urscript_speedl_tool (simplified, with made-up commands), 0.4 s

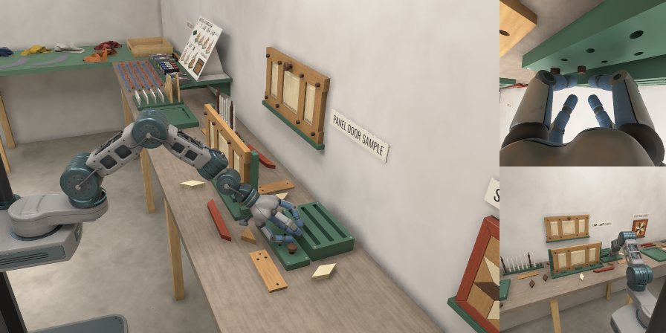R 153 818 1053, 80 57 -20, 56 -58 59, 36, tips 0 -27 158, 27 0 157, 0 28 158, -27 0 157. Base. Camera 888, 1 49 87, 100 -2 0

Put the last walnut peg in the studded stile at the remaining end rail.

speedl(in_tool([0.023, -0.028, 0.022, 0.00, 0.00, 0.00]), a=5)
rq_move(197)
set_thumb([0.000, 0.000, 0.000])
set_index([0.000, 0.000, 0.000])
set_middle([0.000, 0.000, 0.000])
set_ring([0.000, 0.000, 0.000])
set_base([0.000, 0.000, 0.000])
